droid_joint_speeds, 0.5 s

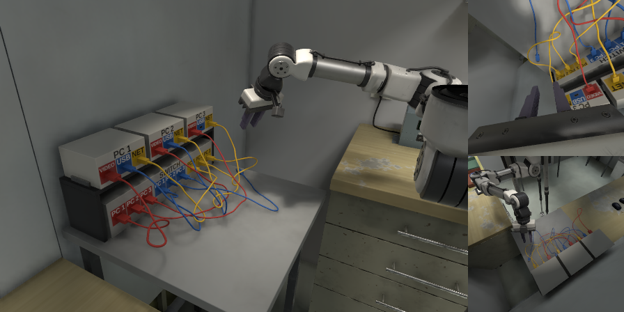R joints 79 94 -79 115 74 -80 53, 754 -192 205, 49 -14 -86, 27 96 0, 28. Torso joints 627. Base. Camera 250 507 502, 56 -71 -43, -77 -63 3

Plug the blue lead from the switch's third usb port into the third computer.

[0.06, 0.01, -0.04, 0.21, -0.10, -0.15, 0.45, 0.75, 0.002, 0.000, 0.000, 0.000]
